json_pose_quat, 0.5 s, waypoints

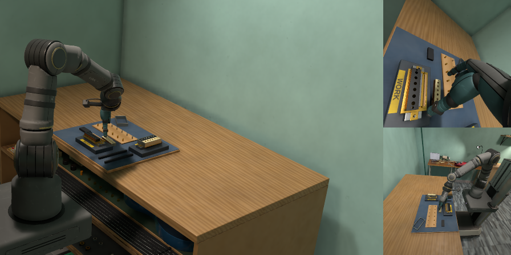R 437 225 65, 1 0 -100, 57 82 0, 53, tips 13 -5 105, 13 84 105, 5 37 62. Base. Camera -618 -1243 843, 65 66 -38, 73 -67 10
{"arm": {"position": [0.437, 0.225, 0.065], "rotation": [0.002, 0.301, 0.954, 0.002], "gripper": 0.053, "thumb": [0.013, -0.005, 0.105], "index": [0.013, 0.084, 0.105], "middle": [0.005, 0.037, 0.062]}, "base": [0.000, 0.000, 0.000]}

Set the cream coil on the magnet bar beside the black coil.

{"arm": {"position": [0.452, 0.225, 0.036], "rotation": [0.002, 0.049, 0.999, 0.000], "thumb": [0.013, -0.006, 0.104]}}
